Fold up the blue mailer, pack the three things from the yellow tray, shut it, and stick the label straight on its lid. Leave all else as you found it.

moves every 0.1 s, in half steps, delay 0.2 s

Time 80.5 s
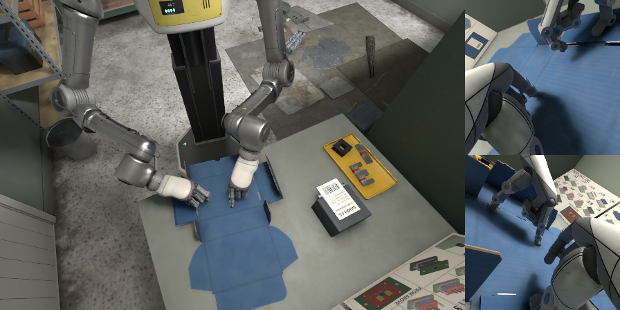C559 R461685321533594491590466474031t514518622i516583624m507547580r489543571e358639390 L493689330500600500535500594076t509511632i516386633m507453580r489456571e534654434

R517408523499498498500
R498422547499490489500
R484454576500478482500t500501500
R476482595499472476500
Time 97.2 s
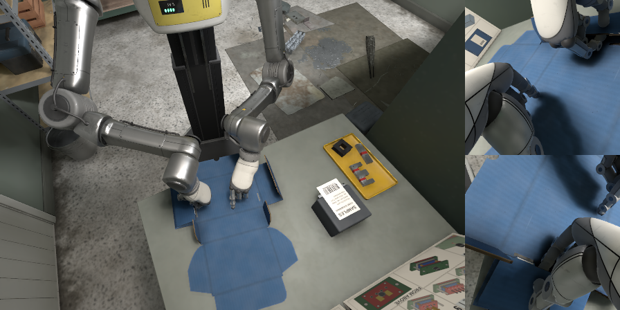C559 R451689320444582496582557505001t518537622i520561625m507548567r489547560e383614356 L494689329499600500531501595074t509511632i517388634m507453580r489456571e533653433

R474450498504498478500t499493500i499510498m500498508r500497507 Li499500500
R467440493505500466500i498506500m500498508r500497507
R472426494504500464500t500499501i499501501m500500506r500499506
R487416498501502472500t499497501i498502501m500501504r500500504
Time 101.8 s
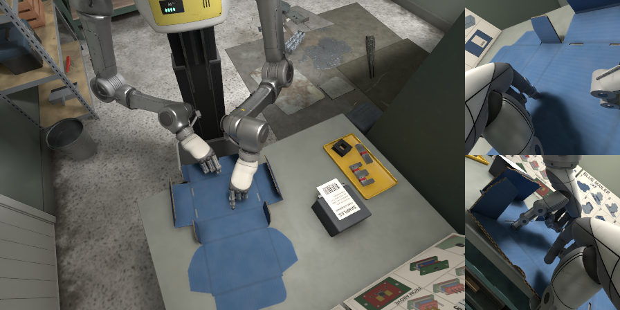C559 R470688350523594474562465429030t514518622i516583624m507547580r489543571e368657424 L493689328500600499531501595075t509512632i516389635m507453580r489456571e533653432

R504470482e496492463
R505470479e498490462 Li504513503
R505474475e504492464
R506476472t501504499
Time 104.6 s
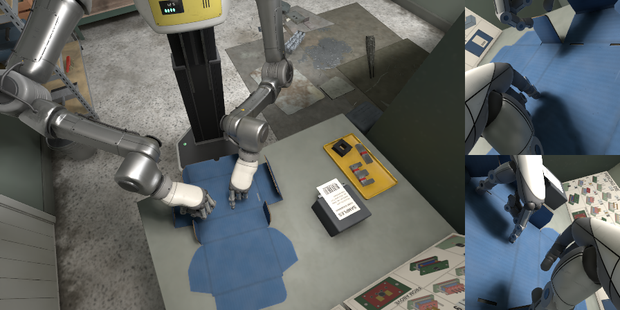C559 R463671300509597476600492504014t516528622i518570624m507547580r489543571e366590350 L493689328500600499531501595075t509512632i517390635m507453580r489456571e533653433

R497496472499482507500t500499501i499505502m500500501r500500501
R498500488
hold
hold
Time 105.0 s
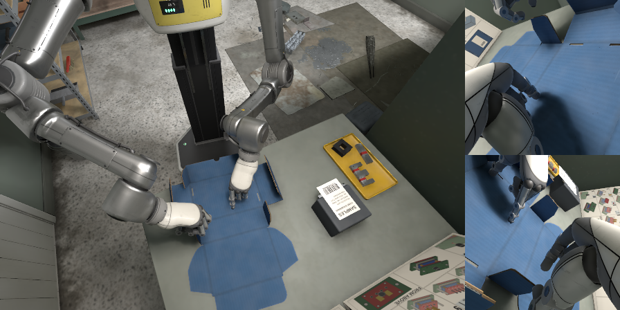C559 R461670290506597475598499521011t516531622i518570623m507547580r489543572e373588347 L493689328500600499531501595075t509512632i516390635m507453580r489456571e533653433

hold
R501500502
hold
R501510502
R501528502
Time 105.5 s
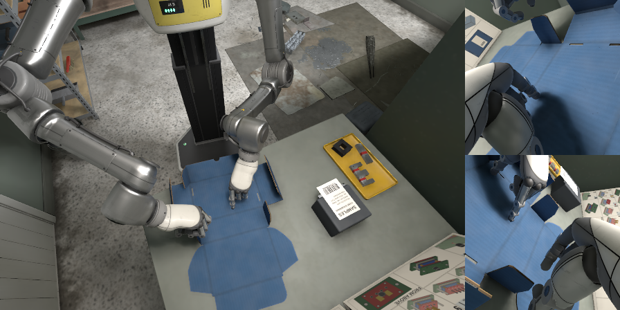C559 R462670290506597475598500521011t517531622i518570623m507547580r489543572e373588347 L493689328500600499531501595075t509512632i516390635m507453580r489456571e533653433

R501542502
R500546500e520526503
R501536502498498501500
R501518502
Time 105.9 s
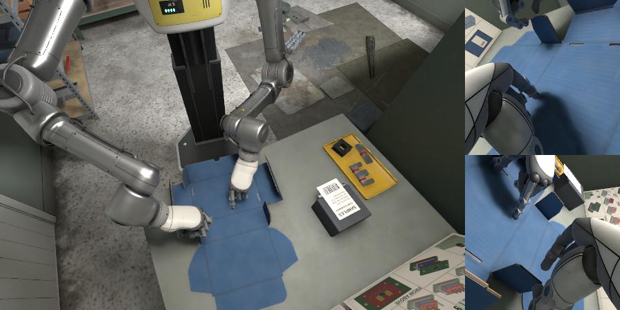C559 R462676290506597475598500521011t517531622i518570623m507547580r489543572e375592347 L493689328500600499531501595075t509512632i516390635m507453580r489456571e533653433

R500504500500500500500
R500500500
Rt500503500i500497500
Rt501505500i501495500
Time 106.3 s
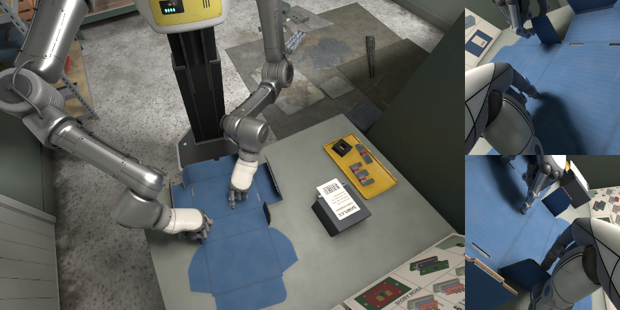C559 R462680290506597475598500521011t517531622i518570623m507547580r489543572e376593348 L493689328500600499531501595075t509512632i516390635m507453580r489456571e533653433

Li503513503
Rt501505500i501495500
Rt501505500i500495500
hold
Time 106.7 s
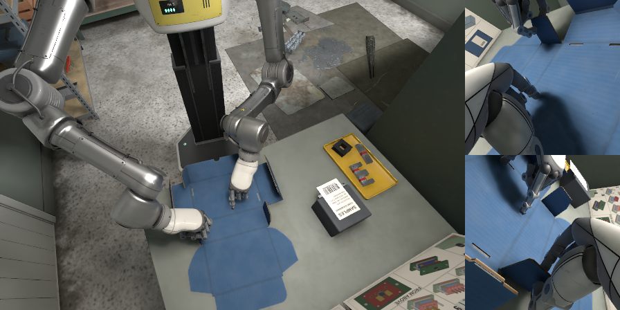C559 R462680291506597475598500521004t517536622i519566624m507547580r489543572e376593348 L493689328500600499531501595075t509512632i516390635m507453580r489456571e533653433

Rt501505500i500495500
Rt501505500i501495500
Ri501495500
Rt500501500i500499500
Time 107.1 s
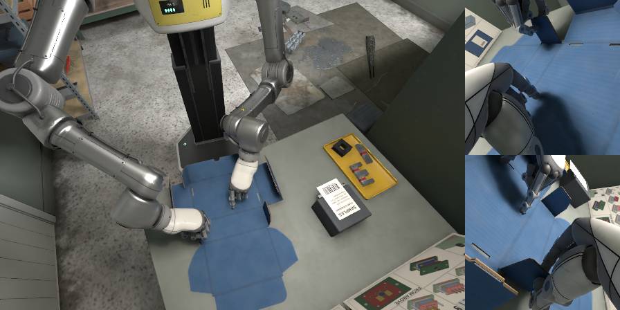C559 R462680290506597475598500521000t518542622i519560624m507547580r489543572e376593348 L493689328500600499531501595075t509512632i516390635m507453580r489456571e533653433

Rt500503498i500496497m500500499r500500498
R500500500t501507497i501493496m500500497r500500497
Rt501508496i502492495m500500496r500500497
Rt501508497r500500497
Rt500508497m500500497r500500497
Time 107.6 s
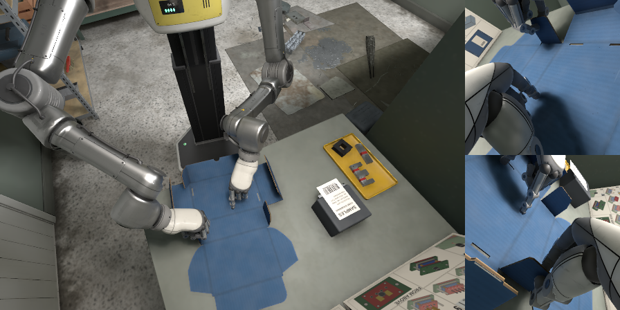C559 R462680290506597475598500521000t519543622i520558623m507547577r489543569e376593348 L493689328500600499531501595075t509512632i516390635m507453580r489456571e533653433

Rt501508497m500500497r500500497
Rt501508497m500500497r500500497
Rt501508497m500500497r500501497
R498494510
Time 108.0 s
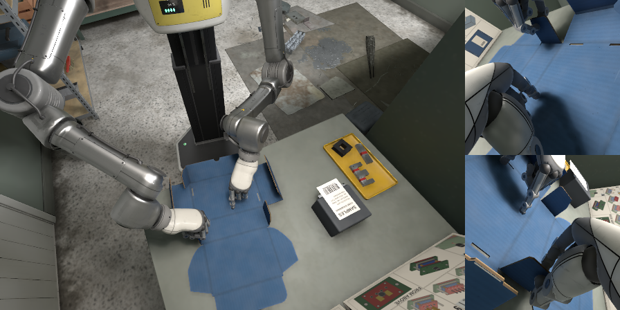C559 R462680290506597475598500521000t519544622i520558623m507547573r489544565e376593348 L493689328500600499531501595075t509512632i516390635m507453580r489456571e533653433

R495484525t501508497m500500497r500501497
R492480540 Li503512503
R490484549t501508497m500501497r500501498
R489490551
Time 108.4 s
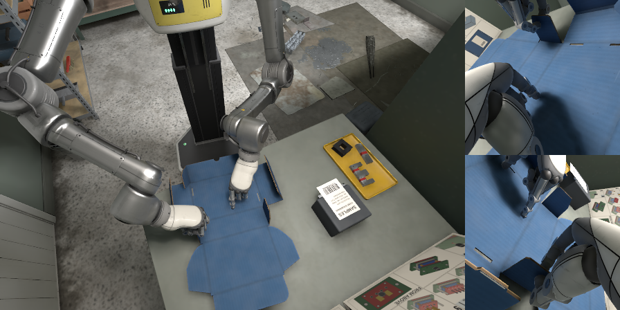C559 R461678294506596474598500521000t519544622i520558623m507547570r489545562e372591348 L493689328500600499531501595075t509512632i517390635m507453580r489456571e533653433

R490496553e469484505
R492504554i501492496m500501499r500501499e472494508
R491514552
R491524550
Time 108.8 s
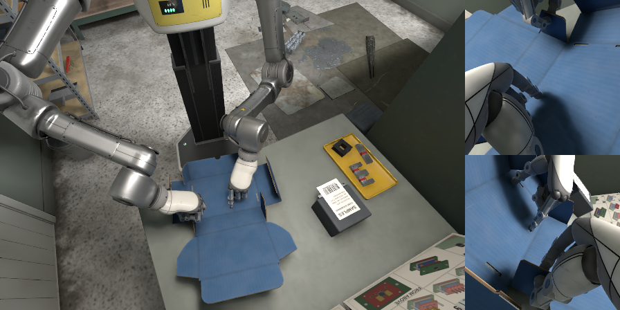C559 R458677304506596474598500521000t518543622i520558623m507548568r489546561e365588349 L493689329499600498532502595074t509512632i520392636m507453580r489456571e533654433

R490534546 Li499511502
R492538536 Li498511502
R496538522
R499532512 Li498511502
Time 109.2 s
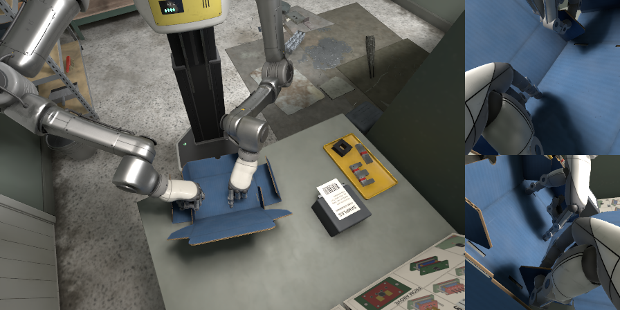C559 R456681313506596474598500521000t519543622i520558623m507549568r489546560e360592353 L493689329499600498532502595074t509512632i519391635m507453580r489456571e533653433

Li497511502
Li497511502
R501510497 Li497511502
Li496511502
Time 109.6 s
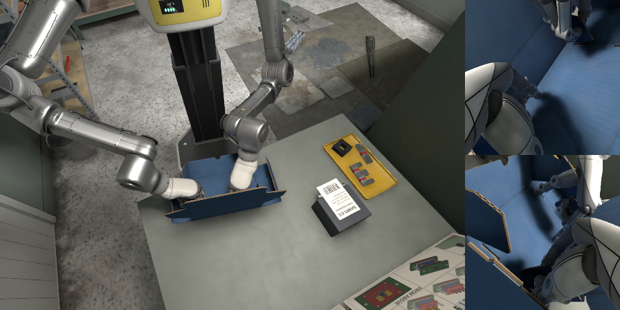C559 R456684315506596474598500521000t518543622i520558623m507549568r489546560e360594353 L493689329500600498533502595074t509512632i518391635m507453580r489456571e533653433

hold
R500514500
R501518502 Li497511502
R500520504
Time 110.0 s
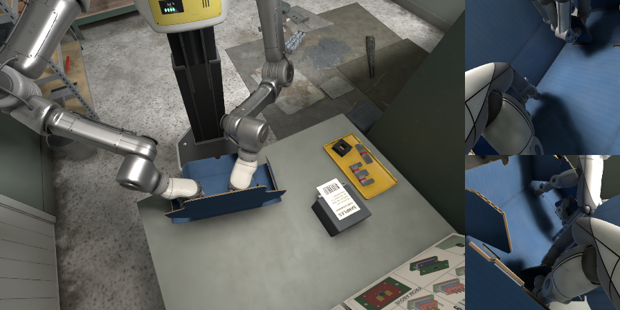C559 R456684315506596474598499521000t518543622i520558623m507549567r489546560e360594354 L492689329500600498533502594073t509512632i516391635m507453580r489456571e533653432

R500520504i501493498
R501518502
hold
R501514497
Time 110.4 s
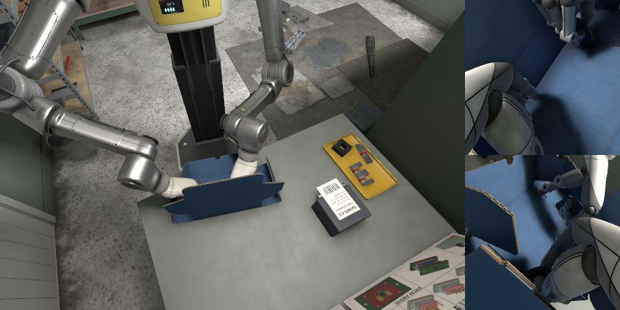C559 R456686316506596474598500521000t518542622i521557623m507549566r489546560e359596354 L493689329500600499533502594073t509512632i516391635m507453580r489456571e533653432

Li499511502
hold
L506508503
L506472503
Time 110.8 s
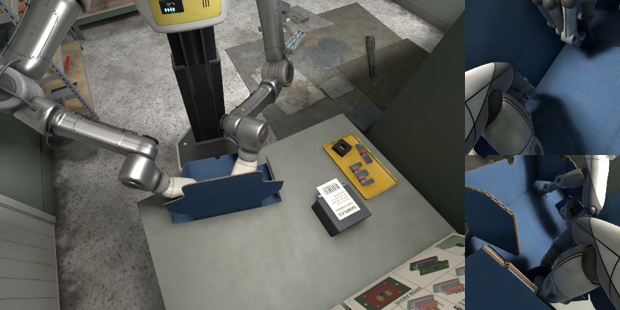C559 R456686316506596474598500521000t518542622i521557623m507550566r489546560e359596354 L493689329500600498533502594073t509512632i516391635m507453580r489456571e533653432

L506436503i500511502
L505410504t500501500i501499500
L506416508503506496500t499503500i501489498
L506436511502522495500i501487497
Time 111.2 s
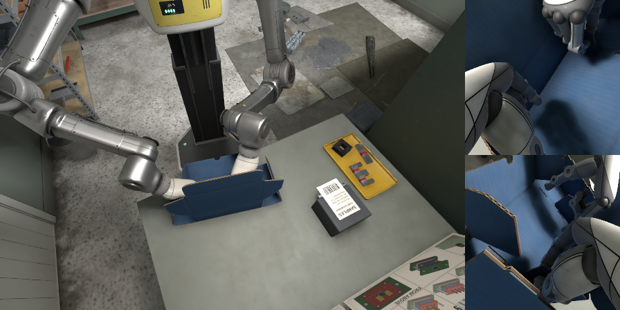C559 R456686315506596474598500521000t518542622i521557623m507550566r489546560e359596354 L494676329500600500532500595065t509507633i515400637m507453580r489456571e534652430

Rt503510496i500494497 L508452511502532492500t500502500i501491498
L511458512502536492500
L512462514502538492500
L515466515502538492500
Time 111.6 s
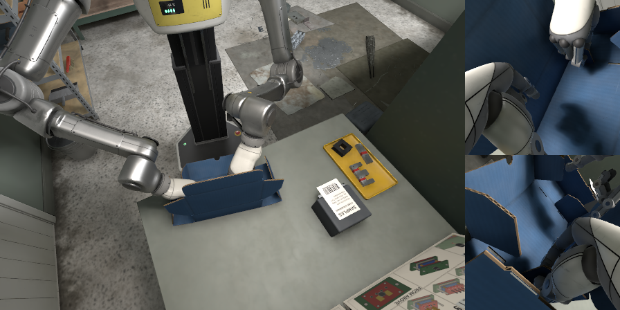C559 R456686315506596474598500521000t518542622i520557623m507550566r489546560e359596354 L495667331506600501549497587074t509510633i516388634m507453580r489456571e542647425

L518470520502538487500
L521474523501540486500
L523480526501542481500
L527486529499544478500
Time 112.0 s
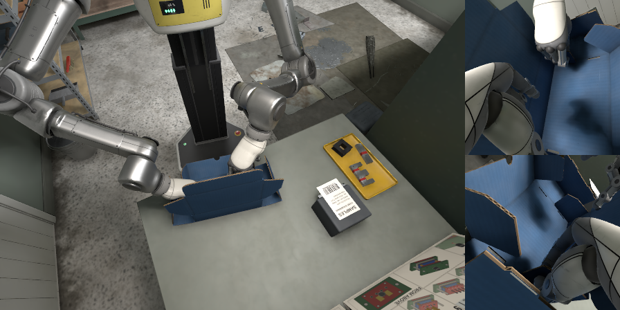C559 R456686315506596474598500521000t518542622i520557623m507550566r489546560e359596354 L499661335514599499570491571074t509510633i516388634m507453580r489456571e551641421

L529490534499546476500
L531494538499546476500
L533498537498546474500
Rt503510496i501495498 L533500537498546474500
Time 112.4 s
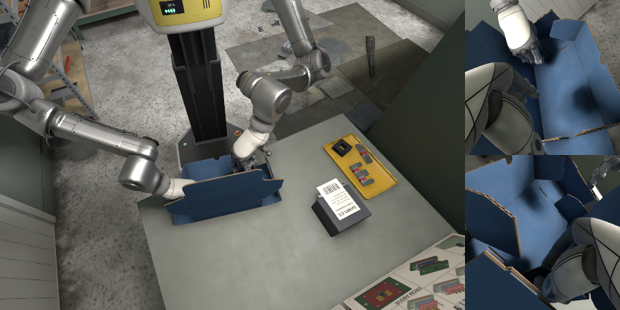C559 R456686315506596474598500521000t518542622i520557623m507550566r489546560e359596354 L506659342531594489588476542074t509510633i516388634m507453580r489456571e562635420

L530498536499542476500
L529498532500536479500
L523500526500530484500
L517500518501522488500
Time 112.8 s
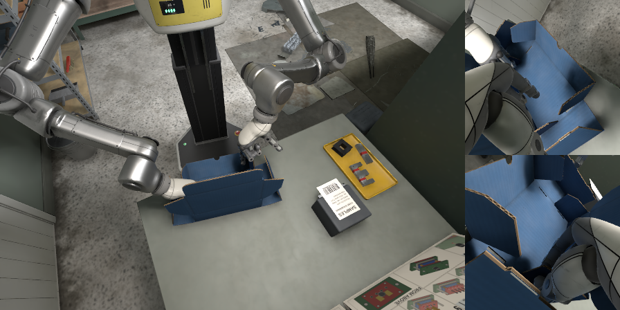C559 R456686315506596474598500521000t518542622i520557623m507550566r489546560e359596354 L512658348540589478591463519074t509510633i516388634m507453580r489456571e570628422

L508500511501512493500
hold
hold
Rt503510496
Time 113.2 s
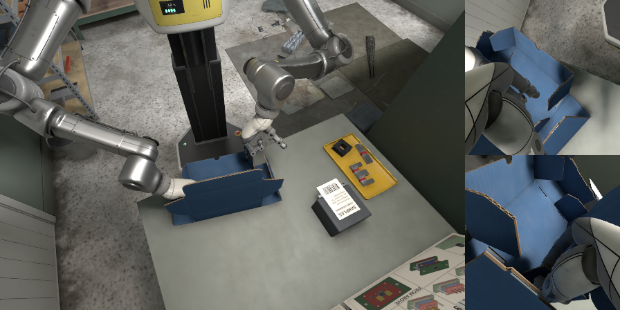C559 R456686315506596474598500521000t518542622i520557623m507550566r489546560e359596354 L515658350543586473590458509074t509510633i516388634m507453580r489456571e573626423

Rt504510496
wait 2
Rt504510496 L498500501
Rt504510496
Rt504511496
Rt504511496
Rt504511496
Rt504510496 Li500499500
Rt504510496 Lt502486503i501492497m500500506r500500501
Rt504511496 Lt507455505i505478489m498489534r499500519
Rt504511496 Lt514420493i509465478m497442555r497475550
Rt504511496 Lt518407471i510467475m498395531r493421551
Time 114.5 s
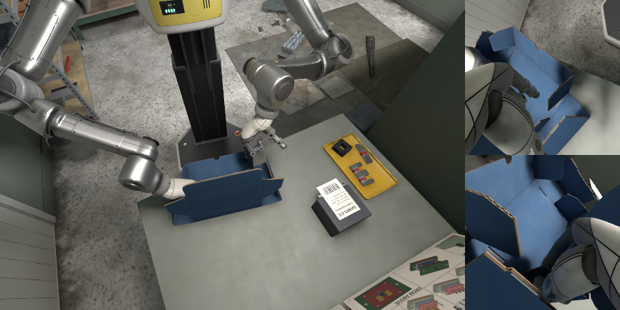C559 R456686315506596474598500521000t518542622i520557623m507550566r489546560e359596354 L515658350543586474590458509062t511495637i518380631m506453592r489458576e573626423

Rt504511496 Lt515428464i507479482m500395493r493392514
Rt504511495 Li504490490r495415484
Rt504511495 Lt502492493i502495494m501485488r499467483
Rt504511495 Lt500499499i500503501m500504503
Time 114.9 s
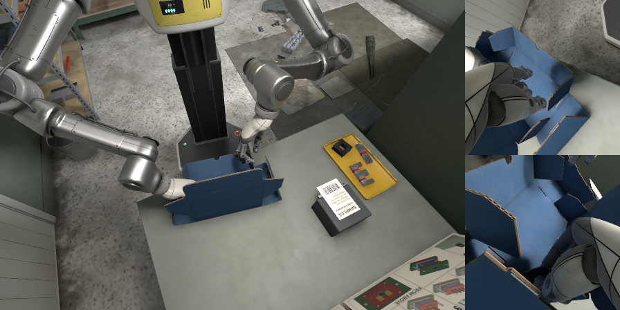C559 R456686315506596474598500521000t518542622i520557623m507550566r489546560e359596354 L515658350543586474590458509040t528404610i527351612m504345621r482366623e573626423

Rt504511496i501496498 Lt499503503i498527511m500525514r501510507
Rt504511496 Lt499503503i497550507m500548513r502534512
Rt504511496 Lt499504503i498552498m501558502r503553506
Rt504511495 Lt499503503i499533489m501544492r503550496
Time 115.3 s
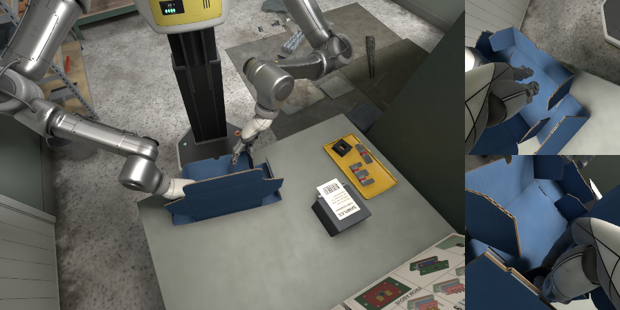C559 R456686315506596474598500521000t518542622i520557623m507550566r489546560e359596354 L515658350543586474590458509023t529401606i527368623m505354625r482356616e573626423

Rt504511495 Lt500501500r502529493
Rt504511495i500495498 Lt500500499m500507496r501510496
Rt504511495 Lt500501500i500513495r500504497
Rt504511495 L502502504t500500499
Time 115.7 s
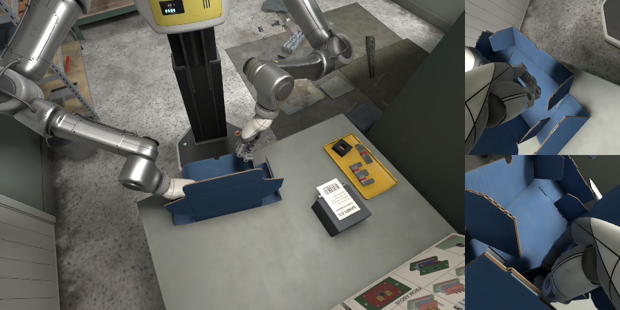C559 R456686315506596474598500521000t518543622i520557623m507550566r489546560e359596354 L515658350543586474590458509000t528405610i525398618m505409620r486413616e573626423

Rt504511495 L509510522504500491500t500501499i500512496
Rt504511495 L517520536509500484500t500501499i499511496
Rt504511495 L515528524509500486500t500501499i499511497
Rt504511495 L510528497t500501499i499510497
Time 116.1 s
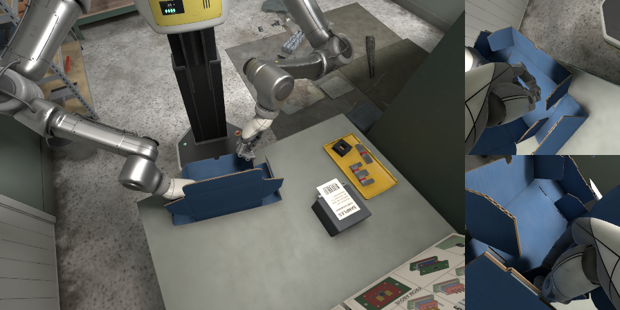C559 R456686315506596474598500521000t518543622i519557623m507550566r489546560e359596354 L516660353546585475589454508000t528406610i526398617m505409620r485415614e574626424

Rt504511495 L505522479
Rt504511495 L506516472503498501500
Rt504511495 L506512469512494501500t500500499i500509498
Rt504511495 L508508468521488500500e473494458
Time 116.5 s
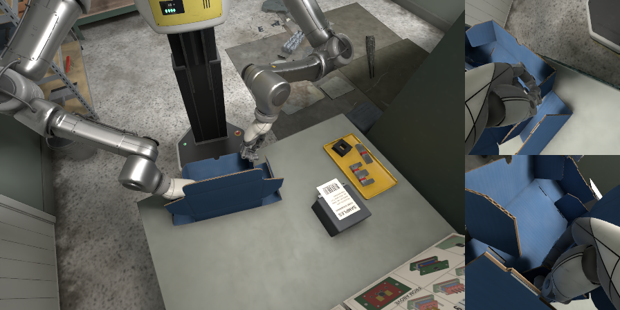C559 R456686315506596474598500521000t518543622i519557623m507550566r489546560e359596354 L519666351550584479586450507000t528408609i525399617m505409620r485415614e573626422

Rt504511495 L508508468523486501500t500500499i500508498
Rt504511495 L508510468519488501500
Rt504511495 L507512471514492501500t500500499
Rt504511495 L508512473509494500500i500507499
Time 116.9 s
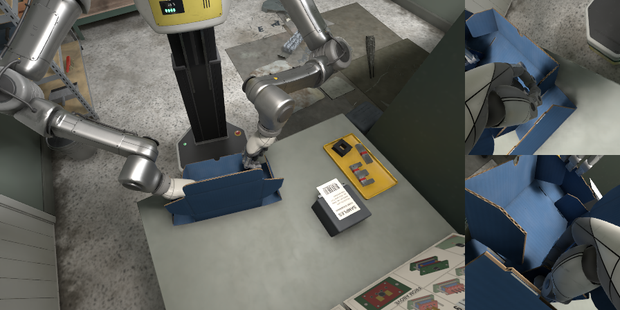C559 R456686315506596474598500521000t518543622i519557623m507550566r489546560e359596354 L520667345550587495587450507000t527410609i525400616m505409620r485415614e568625414

Rt504511495 L505508484504496500500
Rt504511495
Rt504511495 Lt500498499
Rt504511495 Lt500499500
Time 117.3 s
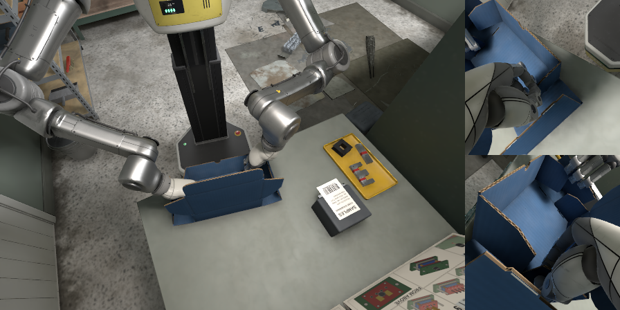C559 R456686315506596474598500521000t518543622i519557623m507550566r489546560e359596354 L521669342549587501587451507000t527410608i525400616m505409620r485415614e566624411

Rt504511495 L502502499
Rt504511495 L503508489i499506499
Rt504511495 L505514479499502498500t500499499
Rt504511495 L505520479
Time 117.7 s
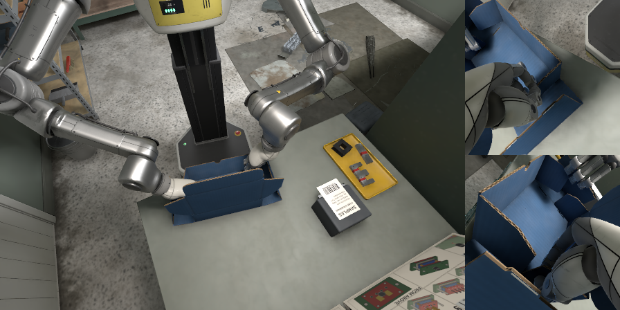C559 R456686315506596474598500521000t518543622i519557623m507550566r489546560e359596354 L521669341549587501587451507000t527410608i525400616m505409620r485415614e566624411

Rt504511495 L502522483499502498500t500500499i500506499
Rt504511495 L502524492
Rt504511495 L499524498t500499498
Rt504511495 L500518504t500499499
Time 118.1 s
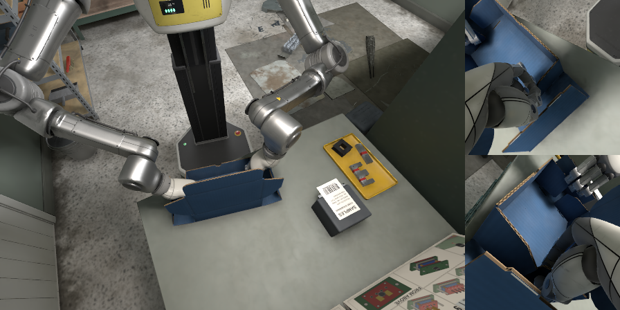C559 R456686315506596474598500521000t518543622i519557623m507550566r489546560e359596354 L522673337549587500587451507000t527411609i524401616m505409620r485415614e564623409

Rt504511495 Li501506499
Rt504511495 Lt500498498i501506500
Rt504511495 L501512506t500499498i501508499
Rt503509497i500496499 Li502509499
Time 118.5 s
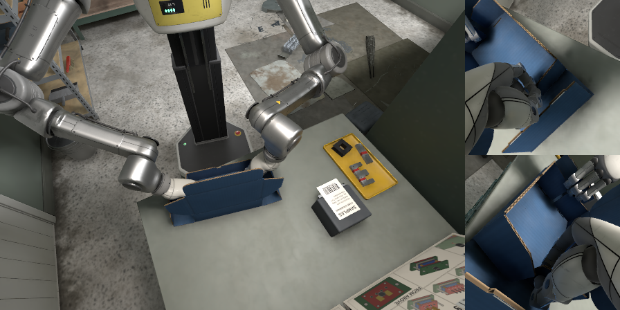C559 R456686315506596474598500521000t518543622i519557623m507550566r489546560e359596354 L522674336548588500587452508000t527412609i523402615m505409620r485415614e564624409

Rt501503499i500499500m500500501 Lt500499498i502510498
Rt500499500i500501500 Li502511497
Lt501498497i502512496r500500501
Rt500499500m500500501 Lt500498498i501513496
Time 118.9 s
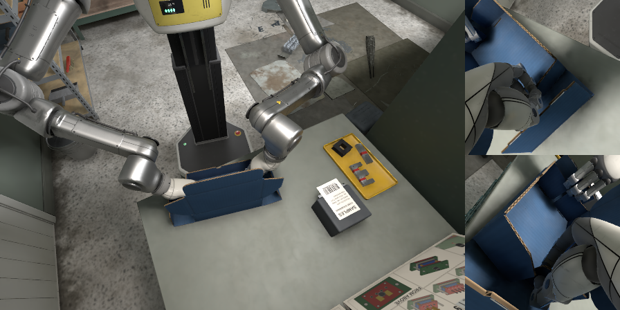C559 R456686315506596474598500521000t518542622i519558624m507550566r489546560e359596354 L522674336548588500587452508000t527414609i524404615m505409620r485416614e564624409

Rt500499500i500501500 Lt501498497i501511497
Rt500498500i500504500m500500502r500499501 Lt501498498i501503500
Rt499494500i499507500m500499503r500499504 Lt501497497i501500501r501499501
Rt499494500i499507500m500495509r500499506
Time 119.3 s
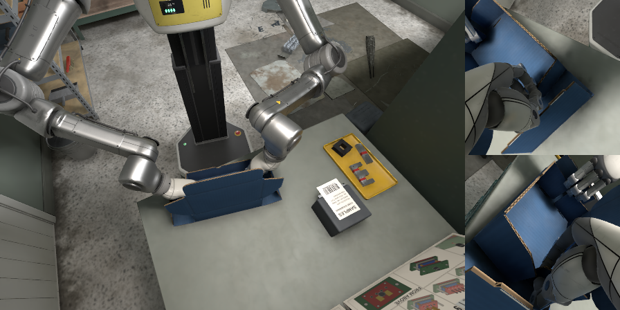C559 R456686315506596474598500521000t518540622i519560624m507550565r489546560e360596354 L522674336548588499587452507000t526415609i524406614m505409620r485416614e564624409

Rt499496500m499497515r500499506 Lt501497498i501502501
Rt500499500m499499518r500499506 Li501504500
Rm499501517r500499505 Li501506499
R497512499m500502516 Li502507499
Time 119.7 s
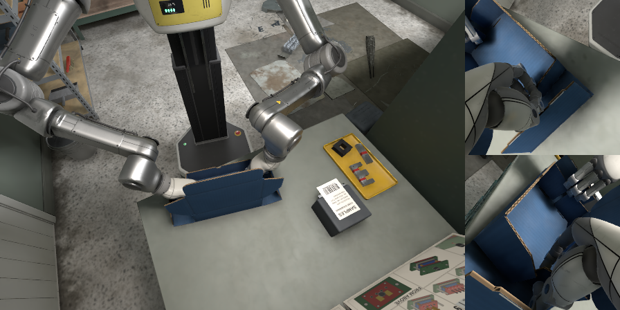C559 R456685316506596474598499521005t517534622i518567624m507546571r489544568e359596355 L522674337548588499587452508000t526415610i523405615m505409620r486415615e564624409

R497492499m500503516 Li502508498r499500499
R494466501m499505515 Li502509498
R486442499504500500500m499504510 Li502510498
R475424500506500494500 Lt501497498i501505500
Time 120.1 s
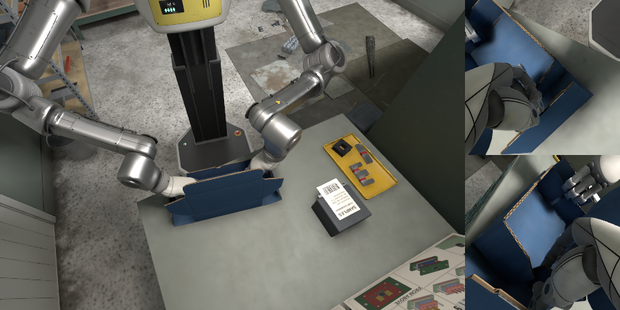C559 R455682316506596474598500521007t517534622i518568624m507547587r489544571e357594355 L522674336548588500587452507000t526416610i524406614m505409620r486417613e564624409

R455422497510498488500m500499496 Li501501501
R439424492513498482500m500498494 Li501500501r500498502
R440432489515498481500
R446444492514498484500m500499497 Li501503500
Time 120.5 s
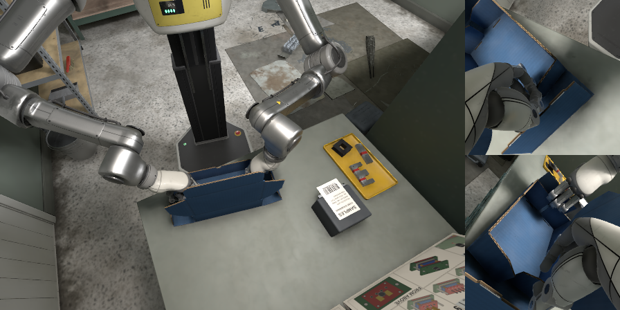C559 R449669315512597479597493522007t517534622i519567624m506549588r489544571e348580356 L522674336548588499587452507000t526415610i524405614m505409620r486416613e564624409

R460458494510496488500m500499497 Li501505499
R475472495507498492500 Li501506499
R490486498m500499497 Lt501497497i501507498r499498501
R498494501m500500498 Lt500498498i501505499r499497501
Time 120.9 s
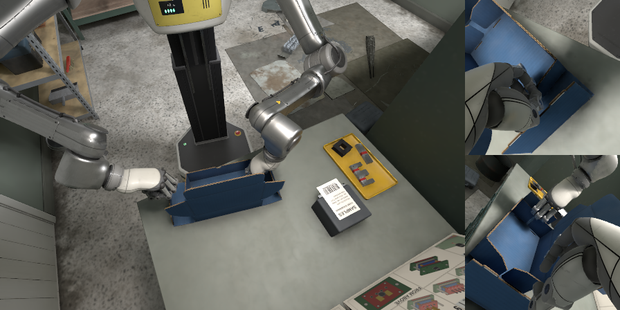C559 R439658314523596486595481522006t517534622i519567624m506547583r489544571e340579361 L522674336548588499587452507000t526415610i523405614m505409620r486416614e564624410

R501498502 Li501501500
Li501500501
hold
Li501502500
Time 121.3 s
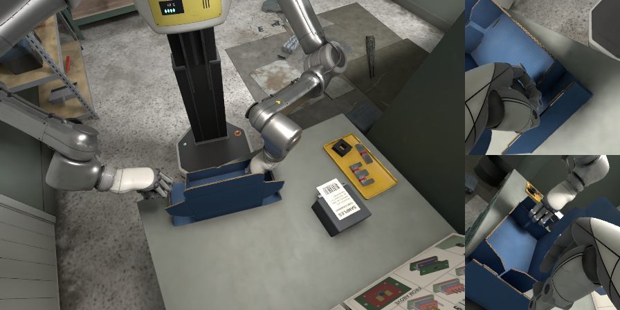C559 R438657314524596487595479522006t517534622i519567624m507547581r489544571e340579361 L522674336548588499587452507000t526415610i523405614m505409620r486416614e564624410

R502498504 Li501504500
R503498505 Li501505499
Li501506499
Li502508499
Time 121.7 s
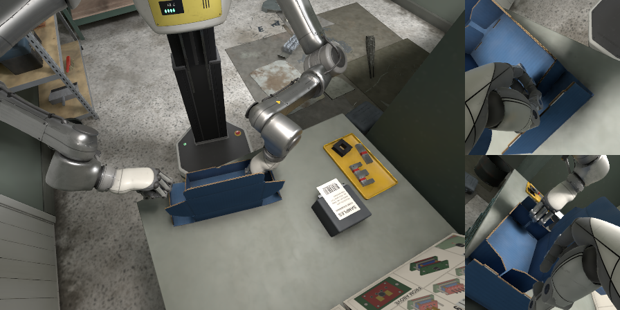C559 R438657314524596487595479522006t517534622i519567624m507547581r489544571e340579361 L522674336548588499587452507000t526415610i523405614m505409620r486416614e564624410

Li501503500
Li501500501
Ri500501501 Lr500497501
Rt499495504i499506505m500500506r500499503 Li501501500
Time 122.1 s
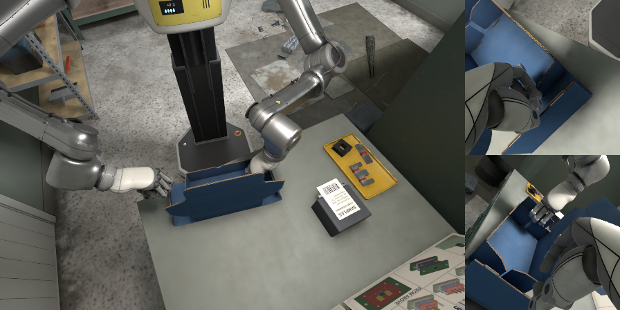C559 R438657314524596487595479522006t517534622i519567624m507547581r489544571e340579361 L522674336548588499587452507000t526415610i523405614m505409620r485416614e564624410

Rt496482511i498523512m499507526r500497518 Li501503500r500498501
Rt493466512i504537511m498533548r498518548 Li501504499
Rt493462506i506535505m500558546r497554556 Li501506499
Ri505517500m501552526r498569538 Li502507499
